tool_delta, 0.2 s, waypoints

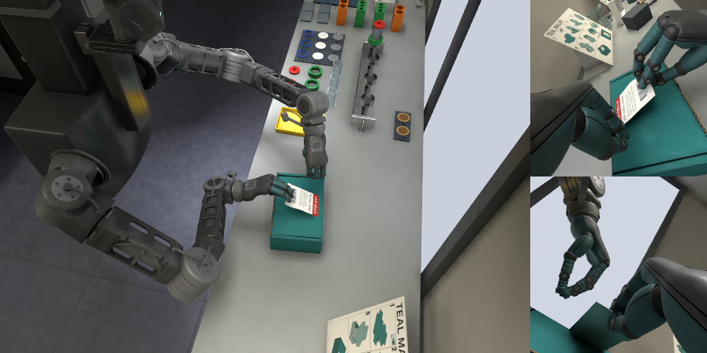R 50 1034 682, 89 45 -11, 44 -89 -5, 0, tips 16 37 124, 22 49 125, 4 49 125, -13 47 121. L 116 1038 755, -1 100 0, -14 0 99, 0, tips 15 -42 124, 21 -51 126, 4 -49 125, -13 -51 122. Base. Camera 1178, -2 81 58, 100 2 0

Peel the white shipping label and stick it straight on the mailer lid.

R500488498500500500501t502507498i499495499m500498499r500500500 L502466502500500506501t501498499i500503499m500501499r500500500 B500500500
